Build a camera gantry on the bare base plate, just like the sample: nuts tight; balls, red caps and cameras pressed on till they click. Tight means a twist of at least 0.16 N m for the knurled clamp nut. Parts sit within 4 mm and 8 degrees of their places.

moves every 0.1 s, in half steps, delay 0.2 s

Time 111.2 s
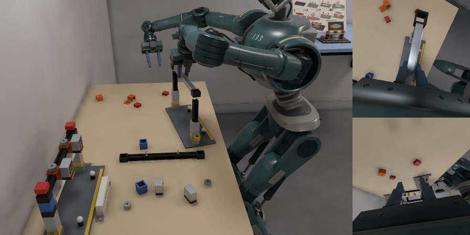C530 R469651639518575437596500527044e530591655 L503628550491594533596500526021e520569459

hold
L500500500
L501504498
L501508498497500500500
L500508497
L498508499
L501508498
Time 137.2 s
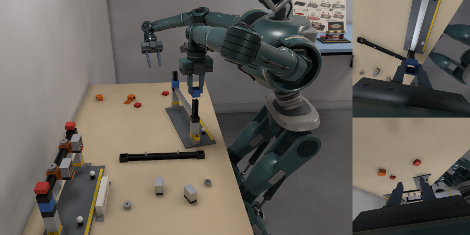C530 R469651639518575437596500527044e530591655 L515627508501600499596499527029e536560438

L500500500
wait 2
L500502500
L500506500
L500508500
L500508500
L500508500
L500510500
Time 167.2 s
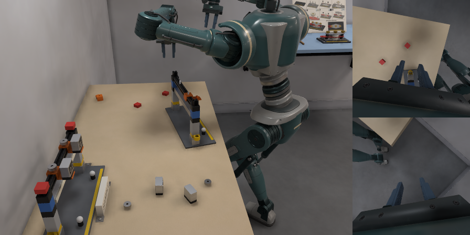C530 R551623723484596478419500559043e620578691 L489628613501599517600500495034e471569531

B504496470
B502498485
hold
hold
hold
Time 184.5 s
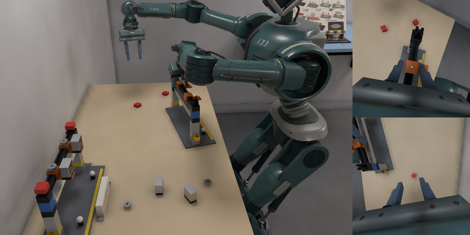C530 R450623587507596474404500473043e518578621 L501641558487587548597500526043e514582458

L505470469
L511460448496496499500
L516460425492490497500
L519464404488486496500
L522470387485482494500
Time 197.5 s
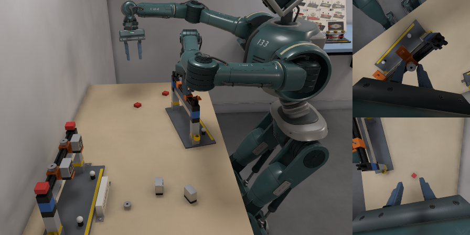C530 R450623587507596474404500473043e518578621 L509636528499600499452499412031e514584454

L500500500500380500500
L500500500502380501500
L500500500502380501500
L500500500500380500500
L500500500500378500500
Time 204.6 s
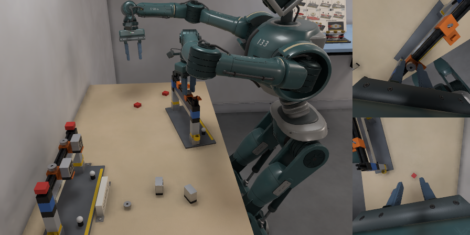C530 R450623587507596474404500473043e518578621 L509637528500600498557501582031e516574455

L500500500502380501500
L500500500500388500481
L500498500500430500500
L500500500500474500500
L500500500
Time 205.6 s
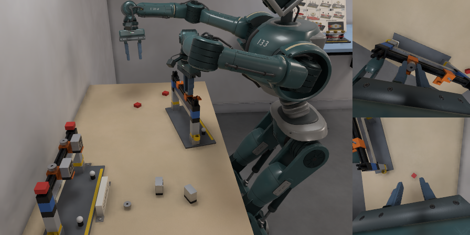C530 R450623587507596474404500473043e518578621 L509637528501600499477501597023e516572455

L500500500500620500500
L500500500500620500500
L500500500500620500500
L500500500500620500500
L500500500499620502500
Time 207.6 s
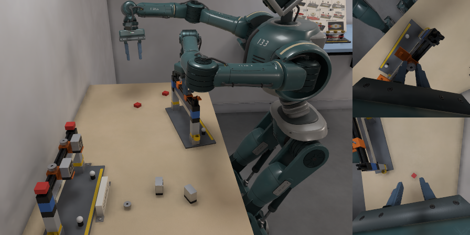C530 R450623587507596474404500473043e518578621 L509637528500600500411500454023e514586454

hold
hold
L500500500500500500510
L500500500500500500508
hold
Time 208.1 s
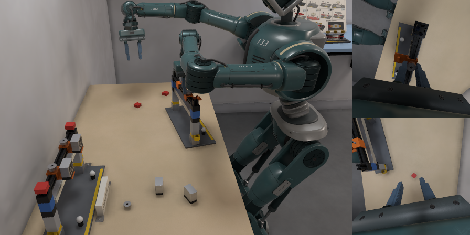C530 R450623587507596474404500473043e518578621 L509637529500600500403500474023e514586454

hold
L500500500500490500500
L500500500500450500500
L500500500502406501500e502488494
L498500499502384501500
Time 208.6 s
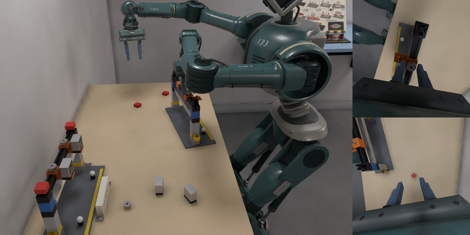C530 R450623587507596474404500473043e518578621 L509637529500600500404500472031e514586454

L498500499500380500500
L500500500501380498500
L502500501501380498500
L500500500500380500500
L500500500502380501500
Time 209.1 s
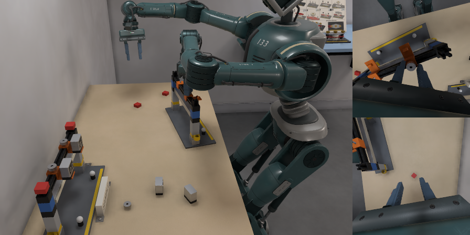C530 R450623587507596474404500473043e518578621 L509637528499600500483500401031e515583454

L500500500502380501500e502484497
L498500499503378500500
L500500500501378498500
L500500500501380498500
L500500500500380500500
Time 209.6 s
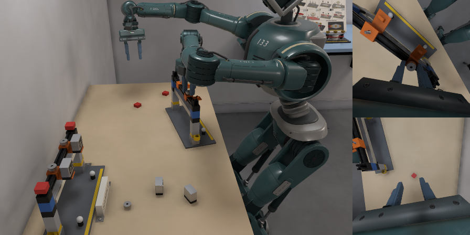C530 R450623587507596474404500473043e518578621 L509637528499600500582501443031e515580454

L500500500500380500500
L500500500500380500500e503482502
L500500500502380501500
L500498500502380501500
L500500500500380500500
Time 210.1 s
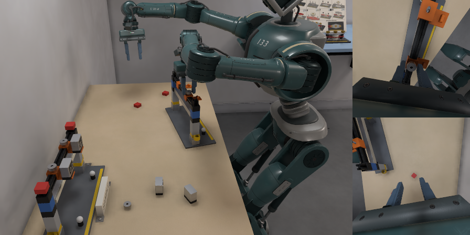C530 R450623587507596474404500473043e518578621 L509637528499600499587501549031e516576455

L500500500501380498500
L500500500501380498500
L500500500500380500500
L500500500500388500481
L500500500500430500500
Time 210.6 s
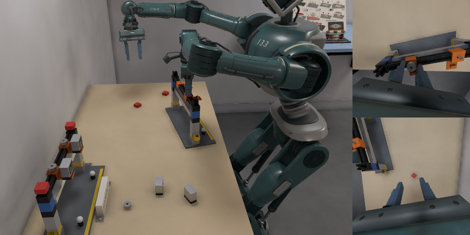C530 R450623587507596474404500473043e518578621 L509637528500600499494501600031e516573455

L500500500500474500500
hold
L500500500500508500500e502492501
L500500500500550500500
L500500500500596500500
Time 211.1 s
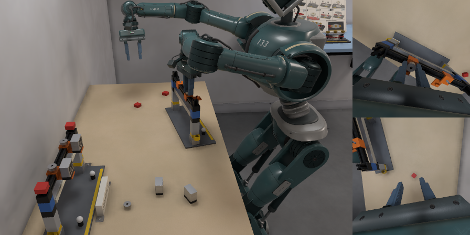C530 R450623587507596474404500473043e518578621 L509637528501600499453501588023e517571455

L500500500500616500500
L500500500499620502500
L500500500499620502500
L500500500500620500500
L500500500498620499500
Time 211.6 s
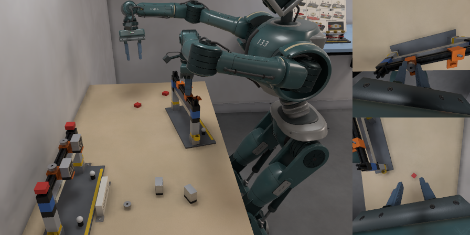C530 R450623587507596474404500473043e518578621 L509637528500600499531501595023e516574455

L500500500499620502500
L500500500499620502500
L500500500500620500500
L500500500498620499500
L500500500500620500500e500506497
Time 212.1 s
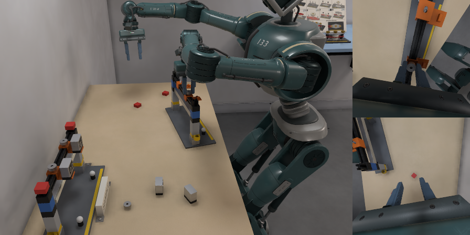C530 R450623587507596474404500473043e518578621 L509637528499600499600502502023e515579454

L500500500500622500500
L500500500499622502500
L499500502499620502500
L499500502500620500500
L500500500500620500500
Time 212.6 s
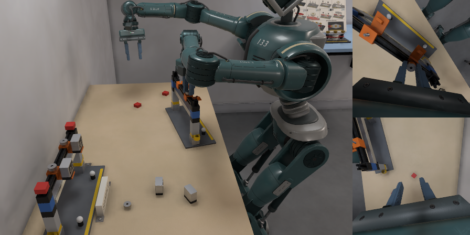C530 R450623587507596474404500473043e518578621 L509637528499600499545500411022e515582454

L500500500500620500500
L500500500500620500500
L500500500500620500500
L500500500499622502500
L500500500499614502500
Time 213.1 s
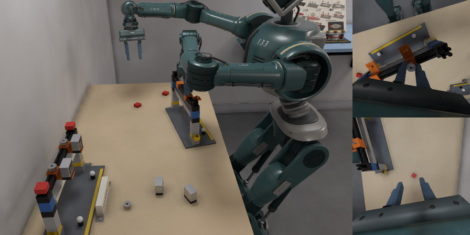C530 R450623587507596474404500473043e518578621 L509637528500600500439500420022e514585454

L502500501500570500500
L500500500500526500500
hold
hold
L500500500500500500510
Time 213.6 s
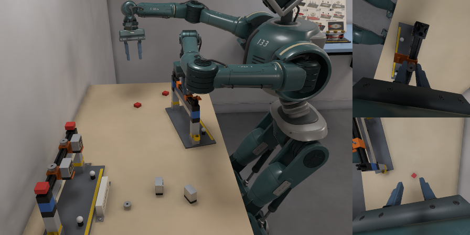C530 R450623587507596474404500473043e518578621 L509637528500600500403500474022e514586454

L500500500500500500508
hold
hold
L500500500500490500500
L500500500500450500500e501488498
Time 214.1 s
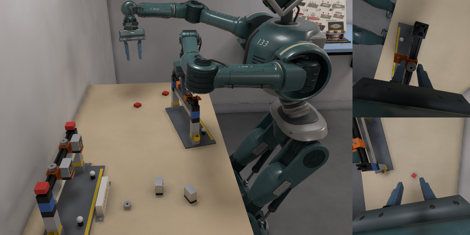C530 R450623587507596474404500473043e518578621 L509637528500600500403500474030e514586454

L500500500500406500500
L502500501501384498500
L502500501501380498500
L500500500500380500500
L500500500500380500500
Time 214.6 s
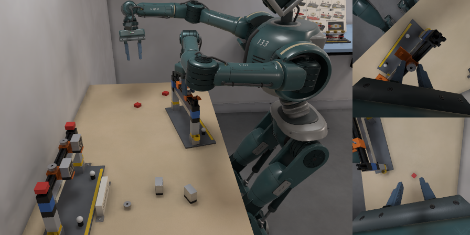C530 R450623587507596474404500473043e518578621 L509637529500600500443500418030e514584454

L500500500500380500500
L500500500500380500500
L500500500500380500500
L500500500500380500500e502484497
L500500500502380501500
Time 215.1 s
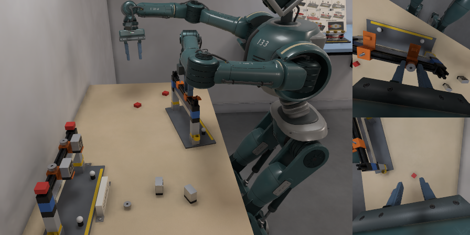C530 R450623587507596474404500473043e518578621 L509637529500600499549499413030e515582454

L500500500502380501500
L500500500501378498500
L500500500501378498500
L500500500500380500500
L500500500500380500500
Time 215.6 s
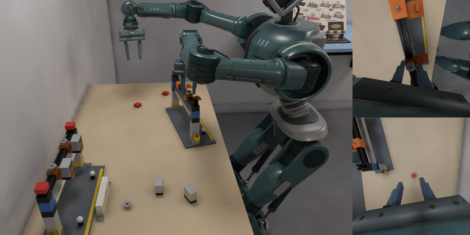C530 R450623587507596474404500473043e518578621 L509637529500600499600500506030e515578454

L500500500500380500500e503480502
L500500500500380500500
L500498500500380500500
L500500500501380498500
L500500500500380500500
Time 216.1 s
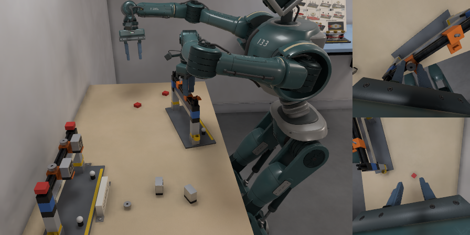C530 R450623587507596474404500473043e518578621 L509637529500600499538501593030e516574455

L500500500500388500481
L500500500500430500500
L500500500500474500500
hold
L500500500500508500500
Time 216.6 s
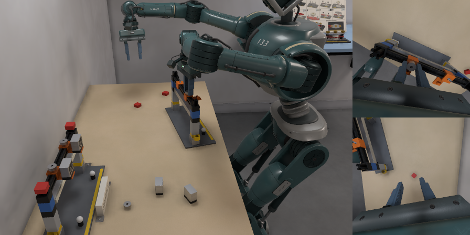C530 R450623587507596474404500473043e518578621 L509637529500600500454501589023e517571455

L500500500500550500500
L500500500500596500500
L500500500500616500500e498512496
L500500500500620500500
L500500500500620500500
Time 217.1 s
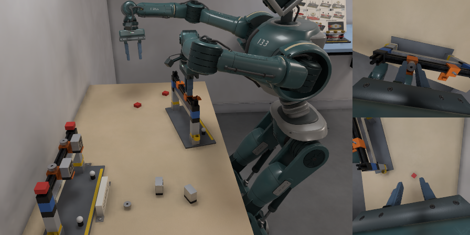C530 R450623587507596474404500473043e518578621 L509637528501600500499500600022e516574455

L500500500500620500500
L500500500499620502500
L500500500499620502500
L500500500500620500500
L500500500500620500500
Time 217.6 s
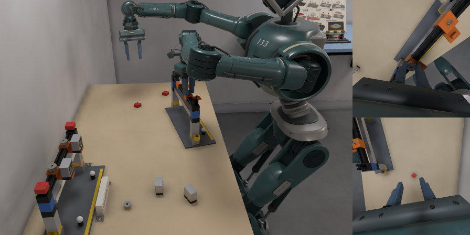C530 R450623587507596474404500473043e518578621 L509637528500600499589501545022e515578455

L500500500500622500500
L502500501500622500500e500504497
L500500500500620500500
L500500500500620500500
L500500500500620500500
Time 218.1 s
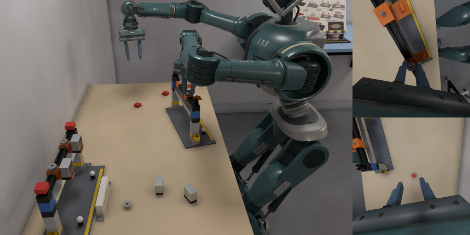C530 R450623587507596474404500473043e518578621 L509637528500600499579500439022e515581454

L500500500500620500500
L500500500500620500500
L500500500502620501500
L500500500502620501500
L500500500500620500500
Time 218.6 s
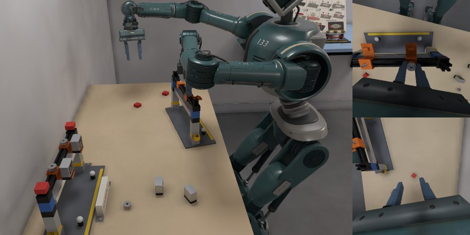C530 R450623587507596474404500473043e518578621 L509637528500600499480499402022e514584454

L500500500500622500500
L500500500500614500500
L500500500499570502500
L500500500500526500500
hold
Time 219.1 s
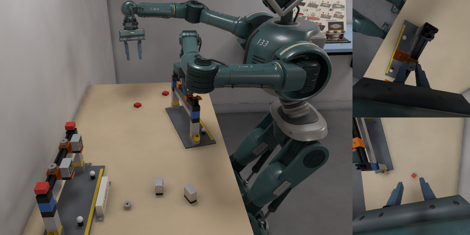C530 R450623587507596474404500473043e518578621 L509637529500600500405500469022e514586454

L500500500500500500500
L500500500499500502510
L500500500500500500509
hold
hold
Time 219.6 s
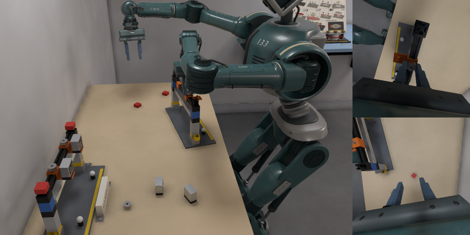C530 R450623587507596474404500473043e518578621 L509637529500600500403500474024e514586454

L500500500500492500500
L500500500500454500500
L500500500500412500500e501488498
L500500500500392500500
L500500500500390500500
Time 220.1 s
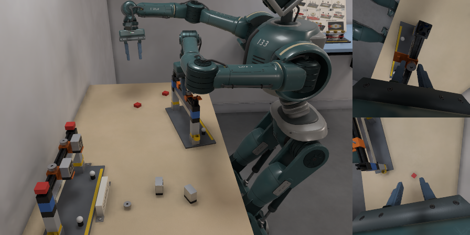C530 R450623587507596474404500473043e518578621 L509637529500600500412500453031e514585454

L500500500502390501500
L500500500502388501500
L500500500500388500500
L500500500501396498481
L500500500500434500500
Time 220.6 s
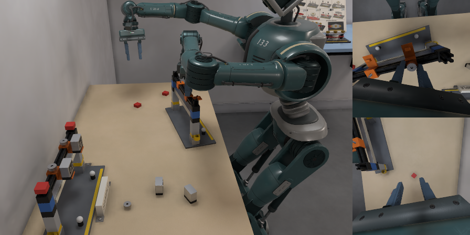C530 R450623587507596474404500473043e518578621 L509637528499600500496500400031e515583454

hold
hold
L500500500500504500500
L500500500500518500500
L500500500500532500500
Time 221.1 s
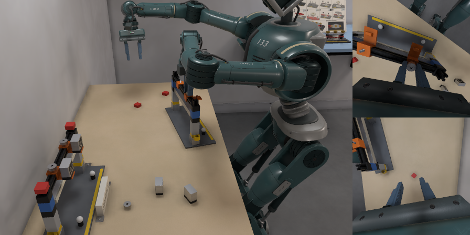C530 R450623587507596474404500473043e518578621 L509637528499600499534500406022e515583454

L500500500500540500500
L500500500500542500500
L500500500500542500500
L500500500500542500500
L500500500500542500500
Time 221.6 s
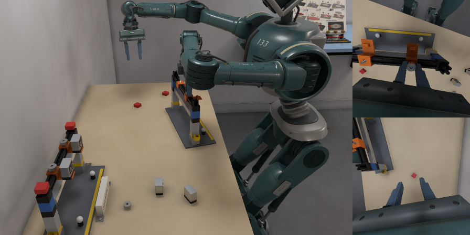C530 R450623587507596474404500473043e518578621 L509637529499600500503500400022e514584454

L500500500500542500500
L500500500500542500500
L500500500500540500500
L500500500500530500500
L502500501500520500500
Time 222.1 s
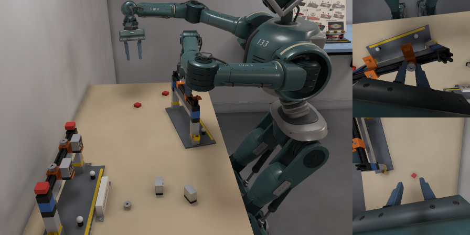C530 R450623587507596474404500473043e518578621 L509637528499600500465500406022e514585454

L502500501500516500500
L502500501500516500500
L500500500500516500500
L500500500500496500500
hold
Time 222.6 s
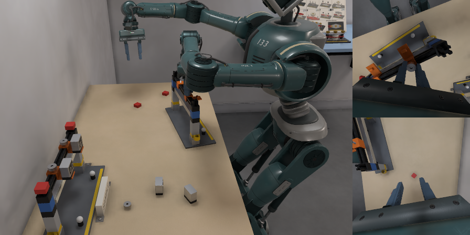C530 R450623587507596474404500473043e518578621 L509637528499600500450500413022e514585454

hold
hold
hold
L500500500500498500516
hold
hold
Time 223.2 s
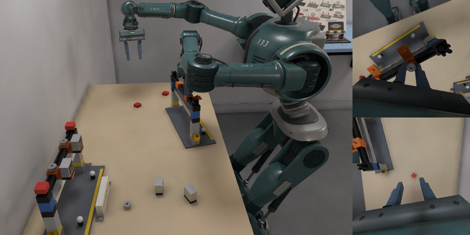C530 R450623587507596474404500473043e518578621 L509637528499600500453500412025e514585454

hold
L500496500
L500486500
L498472496500498500500
L494456491500492500500
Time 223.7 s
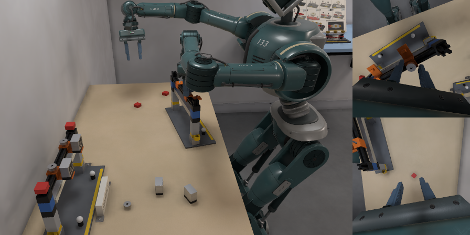C530 R450623587507596474404500473043e518578621 L509636528499600500453500412038e514584454

L489450477500478500504
L481456459500462500500
L473472443500446500500
L466486428500432500500
L462496420500424500500
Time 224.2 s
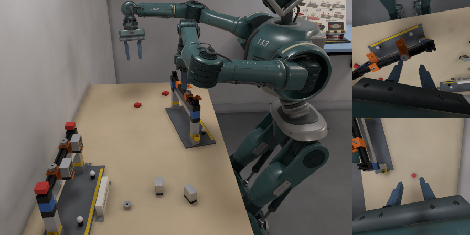C530 R450623587507596474404500473043e518578621 L505625520499600500479500402042e517579447

L461500419500422500500
L461500419500422500500
L461500419500424500500
L461500419500424500500e530496450
L461500419500422500500e529496454
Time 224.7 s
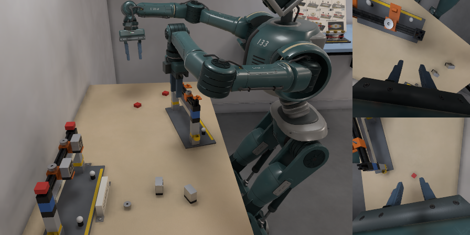C530 R450623587507596474404500473043e518578621 L495625498499600499549500413042e524579430

L461500419500422500500e528498459
L461500419501422498500e526500465
L461500419500422500500
L461500419500424500500
L461502419500424500500
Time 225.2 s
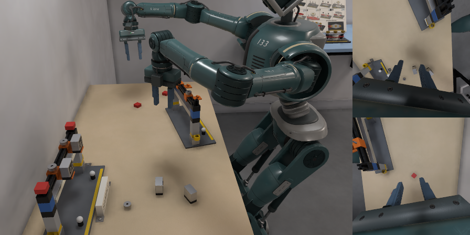C530 R450623587507596474404500473043e518578621 L484625476500600499595500468042e531579419

L462506420500422500500
L462518420500424500500
L462536420500426500500
L461558421500426500500
L463580423499426502500
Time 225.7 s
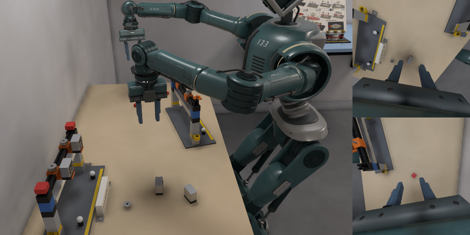C530 R450623587507596474404500473043e518578621 L475628457501600500595500532042e535581415

L463596425499428502500e502534494
L463600425500430500500e496532502
L465600427500430500500
L466600432499434502500
L470592443499444502500
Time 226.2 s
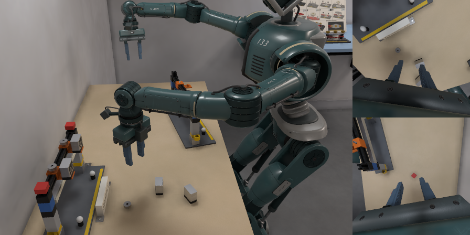C530 R450623587507596474404500473043e518578621 L464654434501600500547499588042e535591414

L478578459499460502500
L486560475499476502500
L493540490
L497522498500498503500
hold
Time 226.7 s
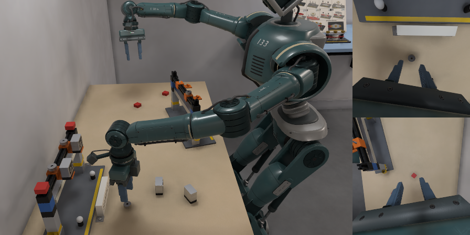C530 R450623587507596474404500473043e518578621 L459672424501600500516500599042e531600418

hold
hold
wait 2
L499506502
L498514503
L498524503
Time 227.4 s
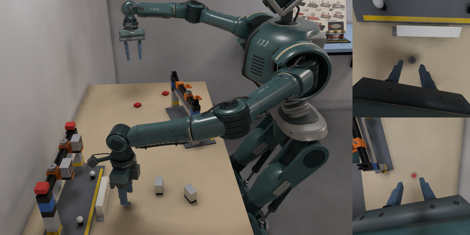C530 R450623587507596474404500473043e518578621 L459674424500600500516500599042e531601418

L499530502500502497500
L499532502
L499528502
L500520500
L500512500
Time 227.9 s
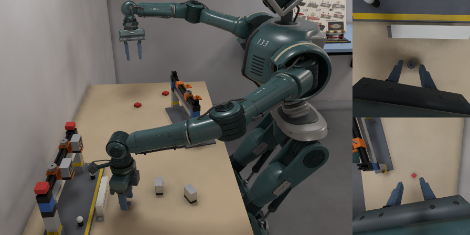C530 R450623587507596474404500473043e518578621 L458680425501600500517500599042e530604421

hold
hold
L500500500500500500460
L501500498500500500460
L500500500500500500460
